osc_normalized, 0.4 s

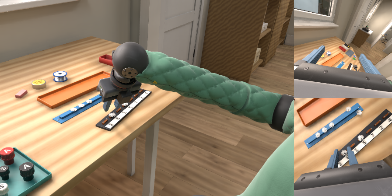R 744 47 46, 49 11 -87, 21 -98 0, 26. L 704 236 404, 89 -41 -22, -39 -91 13, 110. Camera 17 237 481, 81 -34 -48, -36 -93 5

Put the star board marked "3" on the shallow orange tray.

[0.001, 0.000, -0.102, 0.000, 0.000, 0.000, 0.52, 0.000, -0.001, 0.000, 0.000, 0.000, 0.000, -1.00]
